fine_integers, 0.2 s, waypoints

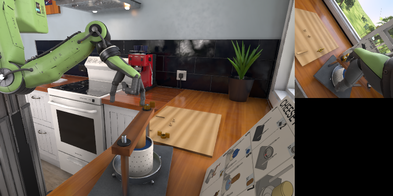R 486 -293 201, -11 -18 -98, 97 -23 -6, 57, tips 15 0 125, 12 99 124, 6 44 74, -10 40 66. Base. Camera 504 -837 373, 9 95 -29, 100 -9 1
48556,-29263,20066,23871,18953,-3058,5699,1470,-49,12472,1183,9944,12385,628,4357,7407,-1033,4013,6602,0,0,0

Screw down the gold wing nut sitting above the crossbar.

49432,-27599,20055,23099,19886,-3067,5294,1516,-35,12486,1483,9044,12585,629,4367,7396,-1035,4013,6612,0,0,0
